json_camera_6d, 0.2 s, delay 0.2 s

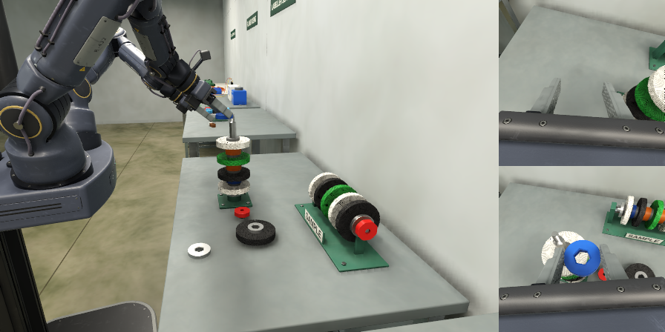R -76 -160 924, 67 51 55, 47 28 -84, 49. L -152 -183 1158, 72 52 46, 34 30 -89, 59. Base. Camera 467, 0 -95 -32
{"right": {"position": [-0.076, -0.160, 0.924], "rotation": [0.577, -0.815, 0.047, 0.468, 0.284, -0.837], "gripper": 0.049}, "left": {"position": [-0.152, -0.183, 1.158], "rotation": [0.603, -0.797, -0.038, 0.343, 0.302, -0.890], "gripper": 0.059}, "base": [0.000, 0.000, 0.000]}

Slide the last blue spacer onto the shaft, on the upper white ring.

{"right": {"position": [-0.061, -0.190, 0.955], "rotation": [0.488, -0.857, 0.163, 0.662, 0.242, -0.709], "gripper": 0.040}, "left": {"position": [-0.152, -0.183, 1.159], "rotation": [0.603, -0.797, -0.038, 0.342, 0.302, -0.890], "gripper": 0.058}, "base": [0.000, 0.000, 0.000]}
